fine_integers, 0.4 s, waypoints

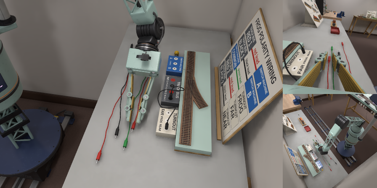R 750 310 904, 47 -70 -55, -83 -56 0, 22. Base. Camera 1155 -53 1595, -49 48 -73, 70 72 0
75002,30954,90404,21416,-11414,11606,2235,0,0,0

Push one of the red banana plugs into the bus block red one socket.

74962,30879,88511,21444,-11362,11638,1559,-2,-5,0
